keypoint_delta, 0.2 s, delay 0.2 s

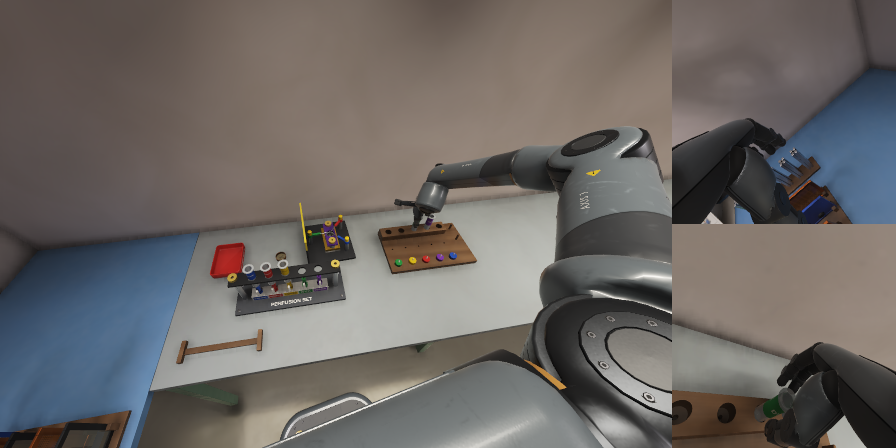R 304 619 589, 7 100 0, 36 -3 93, 43, tips 17 17 123, 26 76 124, 6 77 124, -13 40 67. L -663 365 25, -1 100 0, 100 1 7, 96, tips 17 13 122, 29 -106 123, 6 -107 125, -18 -107 121. Base. Head -17 48. Camera 721, 0 74 67, 100 0 0

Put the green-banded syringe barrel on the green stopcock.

R500499500503501508497501491t500505500i500496500m500495500r500500500 L500500499 B500500500
